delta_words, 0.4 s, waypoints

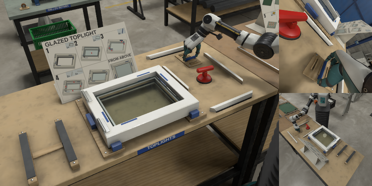R 242 787 1320, -9 98 17, -89 0 -45, 44, tips 15 5 124, 15 85 125, 6 44 68, -9 40 61, -20 39 55. Base. Camera 1697, -4 61 79, 100 6 0

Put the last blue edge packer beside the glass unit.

R left 16 up 33 near 28 cw 5 tipleft 4 close 15t500511500i500492500m500500496r500501496l500501497 B500500500
